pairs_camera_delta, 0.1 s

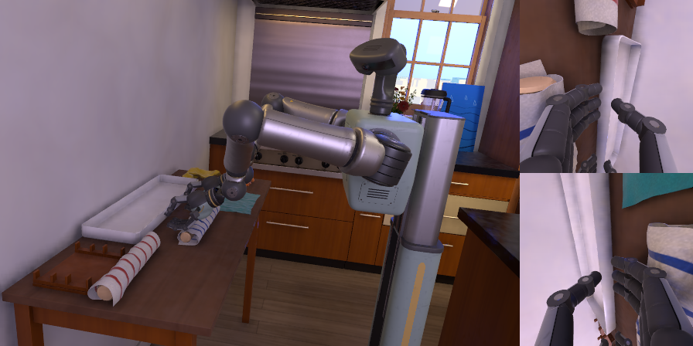R -263 101 1372, -87 42 25, 47 87 17, 15, tips 0 -16 145, 23 16 147, 0 16 147, -23 16 147. L -284 143 1206, -88 41 24, -45 -88 -17, 14, tips 0 16 145, 23 -15 146, 0 -15 146, -23 -15 146. Base. Camera 545, 8 -96 -27

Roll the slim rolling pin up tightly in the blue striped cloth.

R: position x=+3 y=-8 z=-3 rotation rx=+0.0 ry=+0.0 rz=-0.1 grip=+1 thumb thumb_x=+0 thumb_y=+0 thumb_z=+0 index index_x=+0 index_y=+0 index_z=+0 middle middle_x=+0 middle_y=+0 middle_z=+1 ring ring_x=+0 ring_y=+0 ring_z=-1 | L: position x=+4 y=-8 z=-3 rotation rx=+0.1 ry=+0.0 rz=-0.1 grip=+1 thumb thumb_x=+0 thumb_y=+0 thumb_z=+1 index index_x=+0 index_y=-2 index_z=+0 middle middle_x=+0 middle_y=-1 middle_z=+1 ring ring_x=+0 ring_y=+0 ring_z=+0 | base forward=+0 left=+0 turn_left=+0.0
